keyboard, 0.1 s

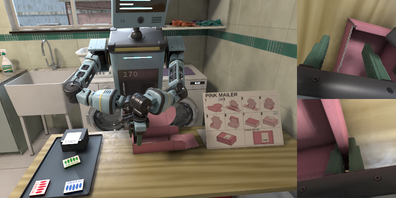R -102 617 899, 0 99 14, -99 2 -11, 9. L -61 551 771, -10 99 13, -16 -15 98, 56. Base. Camera 1440, -1 40 91, 100 2 0

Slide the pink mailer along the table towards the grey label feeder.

R> a15 q1 x3 L> d2 w6 q2 j2 x40
